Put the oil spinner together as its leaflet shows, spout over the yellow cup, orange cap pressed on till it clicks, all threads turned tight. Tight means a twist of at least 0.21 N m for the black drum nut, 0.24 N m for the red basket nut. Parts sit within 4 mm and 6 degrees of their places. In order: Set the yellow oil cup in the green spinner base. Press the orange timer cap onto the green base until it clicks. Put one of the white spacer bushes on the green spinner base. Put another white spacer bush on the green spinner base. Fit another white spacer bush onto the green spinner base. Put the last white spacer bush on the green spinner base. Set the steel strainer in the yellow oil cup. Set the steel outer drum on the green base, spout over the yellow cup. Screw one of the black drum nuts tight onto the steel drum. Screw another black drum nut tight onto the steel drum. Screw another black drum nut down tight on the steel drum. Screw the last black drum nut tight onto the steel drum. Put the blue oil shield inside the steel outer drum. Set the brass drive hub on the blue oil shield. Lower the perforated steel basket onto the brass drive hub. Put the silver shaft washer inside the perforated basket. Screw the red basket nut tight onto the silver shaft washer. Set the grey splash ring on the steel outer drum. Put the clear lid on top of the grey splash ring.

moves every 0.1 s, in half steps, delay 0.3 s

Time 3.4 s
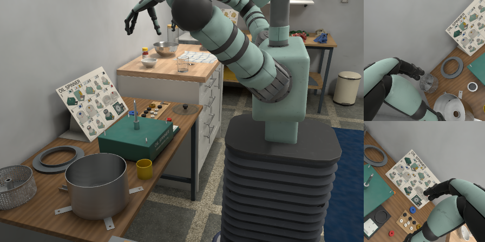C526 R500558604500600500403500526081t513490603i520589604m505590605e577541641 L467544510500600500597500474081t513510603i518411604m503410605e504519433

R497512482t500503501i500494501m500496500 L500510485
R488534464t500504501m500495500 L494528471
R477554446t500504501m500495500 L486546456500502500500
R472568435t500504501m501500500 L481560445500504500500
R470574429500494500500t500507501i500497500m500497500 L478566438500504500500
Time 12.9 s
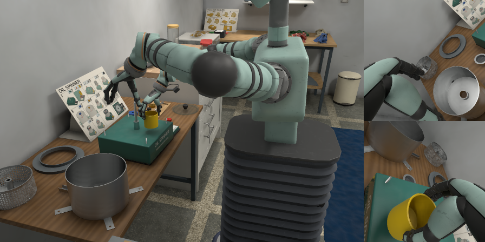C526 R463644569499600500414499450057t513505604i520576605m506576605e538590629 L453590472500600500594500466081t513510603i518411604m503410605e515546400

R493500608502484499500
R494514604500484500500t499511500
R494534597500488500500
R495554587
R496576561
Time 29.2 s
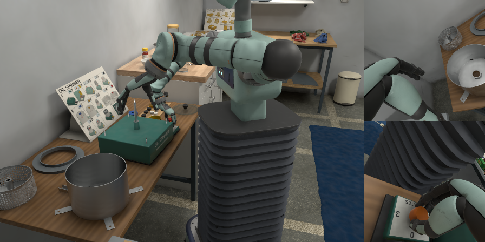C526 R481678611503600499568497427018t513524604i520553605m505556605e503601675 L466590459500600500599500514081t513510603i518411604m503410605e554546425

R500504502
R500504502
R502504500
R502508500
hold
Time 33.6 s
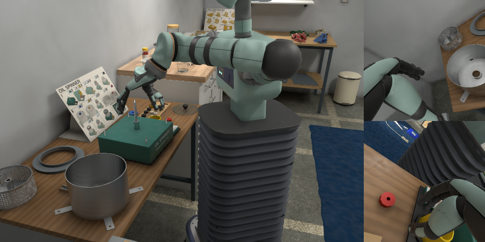C526 R462668643501600499581498441030t513518605i520561605m505561606e501591676 L466590459500600500599500514081t513510603i518411604m503410605e554546425

R495514512
hold
R502498500
hold
hold
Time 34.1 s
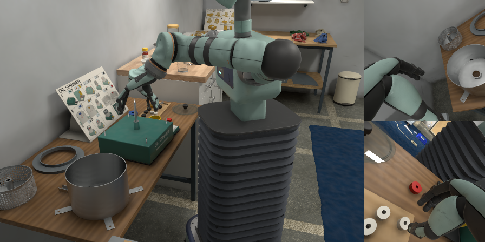C526 R455675655501600500585499447030t513518605i520561605m505561606e496597672 L466590460500600500599500514081t513510603i518411604m503410605e554546425

Re505514497
Re513532495
R502498500e517542494
Re516544490
Re515544486
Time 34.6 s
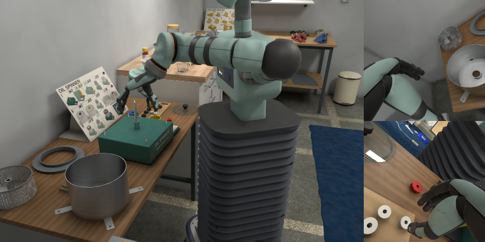C526 R454675655500600501585500447030t513518605i520561605m505561606e497598672 L466590459500600500599500514081t513510603i518411604m503410605e554546425

Re515544484
Re509532487
hold
hold
hold
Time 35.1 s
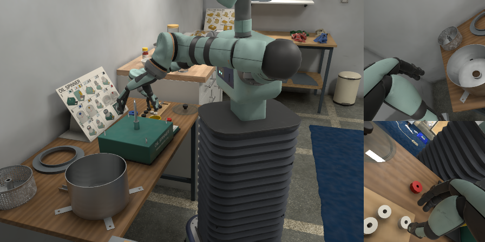C526 R455675655500600500585500447030t513518605i520561605m505561606e501610669 L466590460500600500599500514081t513510603i518411604m503410605e554546425

R501514498500498500500
R499530496
R499532496
R500528498t500504499i500498500m500496499
R502526500t500506499i500496500m500494499
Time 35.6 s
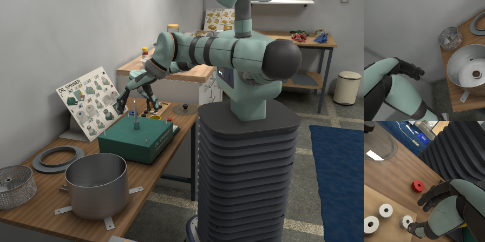C526 R455676655500600501585500447030t513518605i520561605m505561606e502612668 L466590459500600500599500514081t513510603i518411604m503410605e554546425

R502524500t500505500i500496500m500494500
R502514500t500503500i500496500m500495500
Rt500503500i500496500m500495500
Rt500503500i500496500m500495500
Rt500499500i500496500m501500500
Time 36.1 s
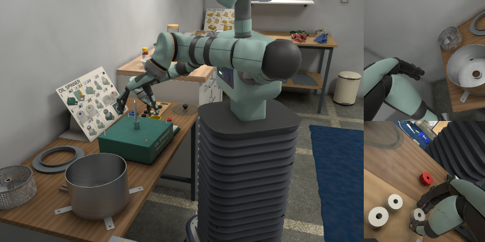C526 R454686654500600500585500447021t513523604i520557605m505555605e500617663 L466590459500600500599500514081t513510603i518411604m503410605e554546425

Ri500496500
Ri500496500m500501499
Ri500495500
Rt500504499i500500499m499497499
Rt500505499i500500499
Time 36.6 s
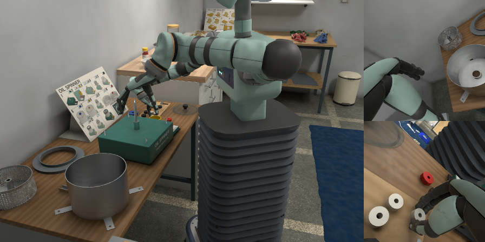C526 R454686654500600501585500447018t513522605i520552605m506553606e500618662 L466590459500600500599500514081t513510603i518411604m503410605e554546425

Rt500505499
hold
hold
R501474496498502500500t500505499i499499500m500496499
R497450488498504500500t500506499i499498500
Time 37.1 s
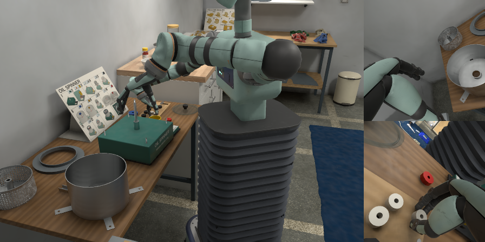C526 R454686654500600501585500447015t513524604i520550605m505553605e500618662 L466590459500600500599500514081t513510603i518411604m503410605e554546425

R488438468500514500500t500507498i499497499m500495498
R478434446500522500500t500509498m500494498
R472436429500526500500t500510497i500496498m500493497
R468440419498528499500t500511497i500496499
R463444418498528499500t500513497m500492497
